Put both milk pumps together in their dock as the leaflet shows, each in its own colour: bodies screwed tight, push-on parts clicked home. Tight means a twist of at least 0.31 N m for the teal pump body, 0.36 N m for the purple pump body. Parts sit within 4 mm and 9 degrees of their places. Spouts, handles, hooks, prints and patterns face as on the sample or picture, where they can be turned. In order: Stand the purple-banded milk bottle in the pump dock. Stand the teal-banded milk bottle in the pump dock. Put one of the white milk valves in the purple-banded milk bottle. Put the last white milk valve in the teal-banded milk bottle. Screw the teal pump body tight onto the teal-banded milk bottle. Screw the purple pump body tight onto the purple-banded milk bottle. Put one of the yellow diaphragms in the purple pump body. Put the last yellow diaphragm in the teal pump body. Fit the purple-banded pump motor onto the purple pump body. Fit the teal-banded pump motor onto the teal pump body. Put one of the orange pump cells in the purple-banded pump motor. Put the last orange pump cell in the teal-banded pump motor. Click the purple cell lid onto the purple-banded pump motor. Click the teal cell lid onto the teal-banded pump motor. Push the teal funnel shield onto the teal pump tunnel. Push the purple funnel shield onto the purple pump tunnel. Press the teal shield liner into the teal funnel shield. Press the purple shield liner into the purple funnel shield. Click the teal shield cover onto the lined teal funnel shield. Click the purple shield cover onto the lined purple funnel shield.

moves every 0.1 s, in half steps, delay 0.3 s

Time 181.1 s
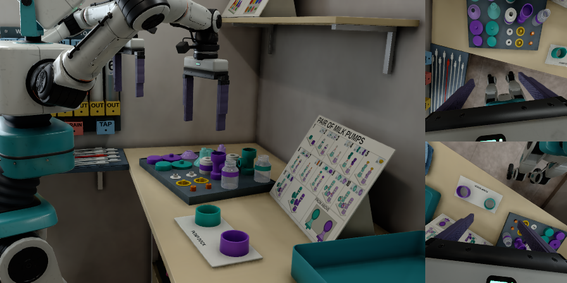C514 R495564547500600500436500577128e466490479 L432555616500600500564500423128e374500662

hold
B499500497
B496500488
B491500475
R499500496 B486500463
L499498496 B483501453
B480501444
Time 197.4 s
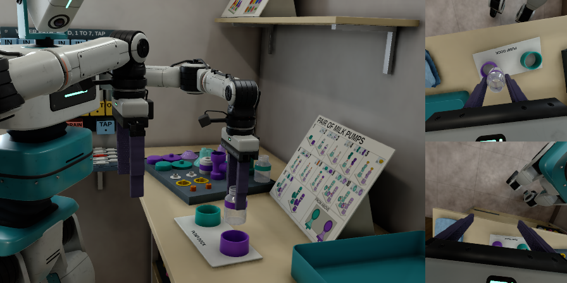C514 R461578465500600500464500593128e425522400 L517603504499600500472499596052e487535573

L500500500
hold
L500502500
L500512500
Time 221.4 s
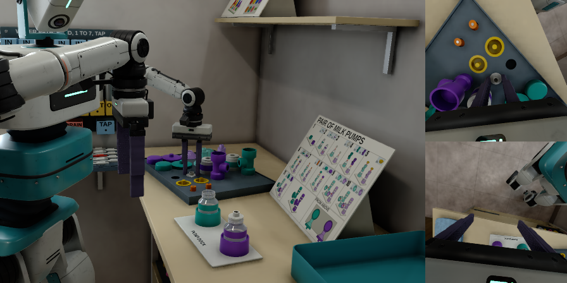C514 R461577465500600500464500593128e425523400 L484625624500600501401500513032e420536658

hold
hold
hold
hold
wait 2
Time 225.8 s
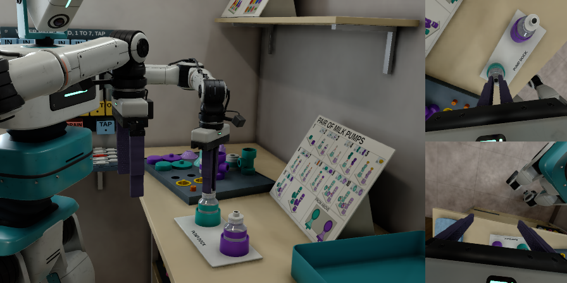C514 R461578465500600500464500593128e425523400 L500607538499600500454499411015e482538611

hold
hold
L500500500500500500514
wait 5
R504502505501504502460 L500494500
R511508517503512508460 L500474503500498500500
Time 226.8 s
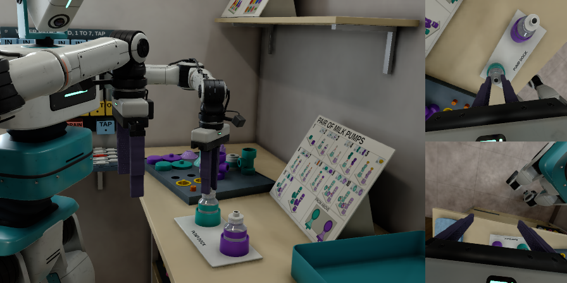C514 R461578465500600500464500593128e425523400 L500607538500600500454500411029e482538611

R518516529505520513460 L504456515500494500539
R524520537508526517500 L514446540500484500500
R526520540508530517500 L521450562500474500500
R526520540508530517467 L526472576500466500500
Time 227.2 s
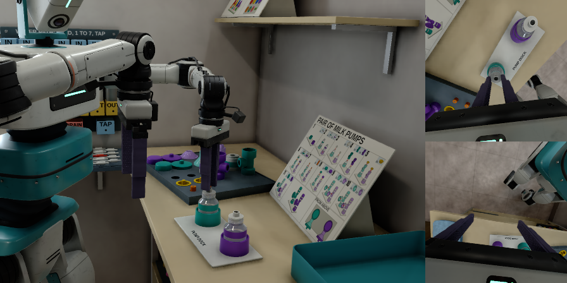C514 R463579468496600502470497595128e427523402 L500603539500600500455500411039e481537611

R526520540508528517500 L528492585501462502500
R529520541509528518500 L529498586501462502500
R529520541509530518500 L529500586502462499500e463494550
R528520542508530517500 L529502586502462499500
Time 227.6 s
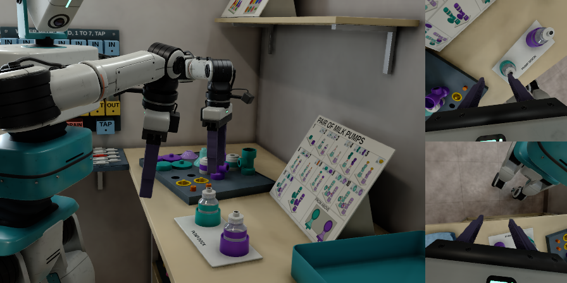C514 R468583476484598510492488599074e435526408 L505595553500600500475500403068e477533621

R528520542508530517500 L529498586500462500500
R528518542508530517500 L531500588500464500500
R529520541508530517500e523516530 L529500586503464500500
R530518542508528517500e522512531 L529500586503462500500
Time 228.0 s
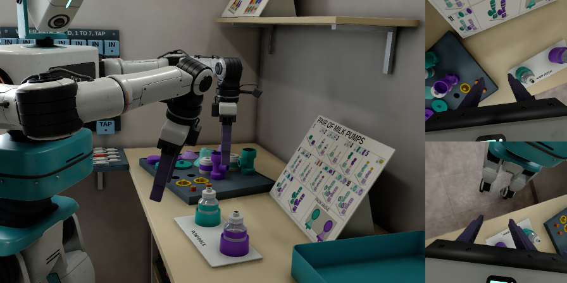C514 R475588486474594521517483597074e442531414 L512595572500600500504500400068e469533632

R530518542508528517500 L529500586502462499500
R530518542509530518500 L528500587502462499500
R530518542509530518500 L529498586500462500500
R532520541508530517500 L531500585500464500500
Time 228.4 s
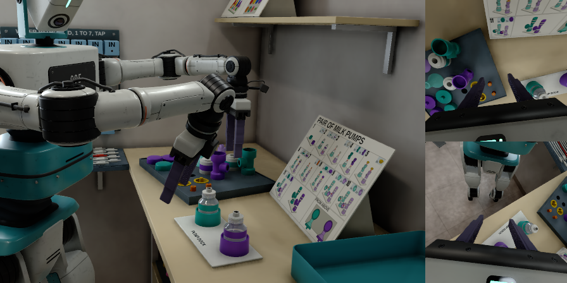C514 R481592495467588533540481590074e447534421 L518595591499600500533500406068e462534639

R532518541508530517500 L529500586502464499500
R530518542508530517500 L529500586502462499500e491492505
R532518541508530517500 L529500586502462499500
R533518543508530517500 L530502583502464499500
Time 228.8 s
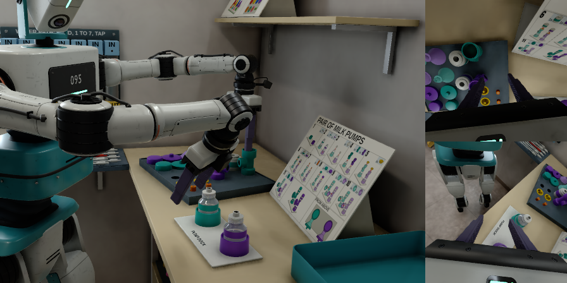C514 R488596504464581547562483577074e451540428 L525595610499600500558500419068e458535642

R533518543508530517500 L525510574502468499500
R533518543509530518500 L518518552502478499500
R533520543509530518500 L509520528502488499500
R530524548508528517500 L504512512
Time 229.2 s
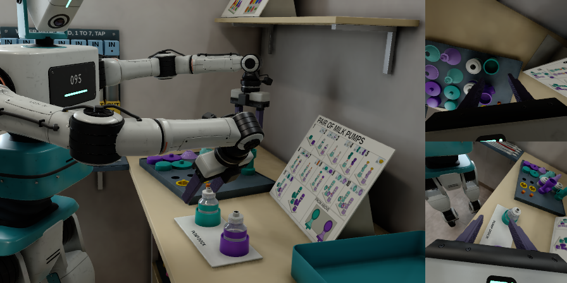C514 R495600513466573560580489559074e453546434 L531595629500600500579500438068e458534642

R524526547505524513500
R515524542505518509500
R505518529504510505500
R501508514501504502500
